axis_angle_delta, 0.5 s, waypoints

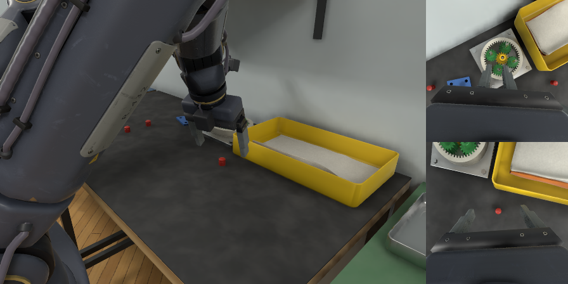R 491 -106 870, 36 10 -93, 25 -97 -1, 98. L 621 33 906, 40 -29 -87, -58 -81 0, 23. Base. Camera 60 -515 1144, 64 65 -41, 71 -71 -1

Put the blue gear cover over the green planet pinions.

right position: 0.0 0.0 0.0
left position: 0.7 10.8 -1.3; rotation: 0.14 0.21 0.97 15.5; gripper: 3.2
